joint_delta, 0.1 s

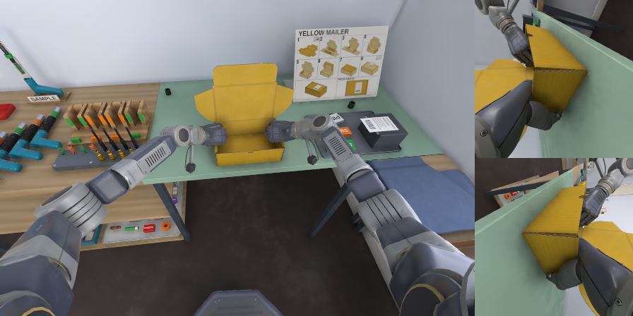R joints 26 52 -50 41 87 -50 -126, 703 -172 783, 69 2 -72, -5 100 -2, 5, tips 14 32 124, 19 52 125, 4 52 124, -13 52 122, -28 51 110. L joints 21 57 -76 51 81 -29 -87, 691 57 783, 66 6 -75, -9 100 0, 5, tips 16 -37 123, 20 -57 124, 4 -58 125, -13 -58 122, -28 -58 109. Torso joints 545. Base. Camera 106 -2 1400, 62 -3 -78, -4 -100 0

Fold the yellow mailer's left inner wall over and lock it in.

R495498512481517497468504t500498500i499503500m500503500r500503500l500503500 L497492504495506511481504t500502500i500497500m500497500r500497500l500497500 B500500500
